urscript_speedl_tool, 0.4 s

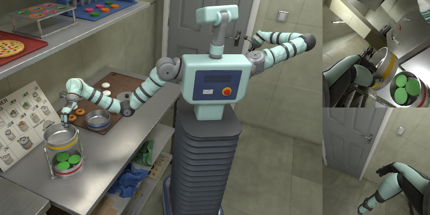R 629 715 1701, -28 94 19, 56 0 83, 81, tips 13 -10 103, 18 89 104, 3 90 105. L -424 813 985, -2 94 -35, 8 35 93, 0, tips 13 -37 104, 18 -45 105, 3 -46 105. Base. Camera 1884, 2 57 82, 100 -4 0

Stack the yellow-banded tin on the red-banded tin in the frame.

speedl(in_tool([0.000, 0.000, 0.000, 0.00, 0.00, 0.00]), a=5) # right
rq_move(0) # right
set_thumb([0.000, 0.000, 0.000]) # right
set_index([0.000, 0.000, 0.000]) # right
set_middle([0.000, 0.000, 0.000]) # right
speedl(in_tool([-0.001, 0.065, 0.173, 0.02, 0.00, 0.00]), a=5) # left
rq_move(255) # left
set_thumb([0.000, 0.000, 0.000]) # left
set_index([0.000, 0.000, 0.000]) # left
set_middle([0.000, 0.000, 0.000]) # left
set_base([0.000, 0.000, 0.000])
